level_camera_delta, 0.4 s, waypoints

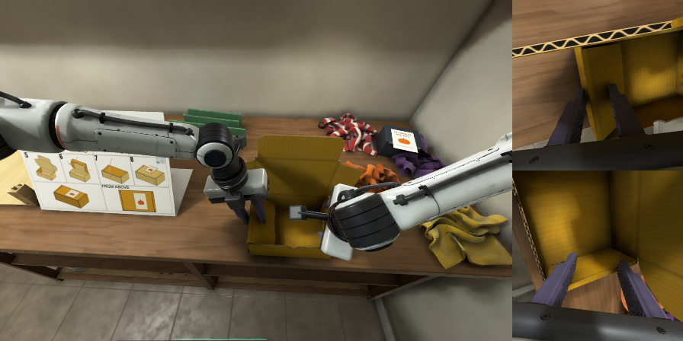R 182 464 236, 15 88 45, 29 -47 83, 63. L -4 470 247, 25 97 -1, 97 -26 -6, 35. Base. Head 0 49. Camera 536, 0 75 66, 100 0 0

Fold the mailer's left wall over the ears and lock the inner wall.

R500509498496500501499 L498539501502501532499 B499500500 E501500
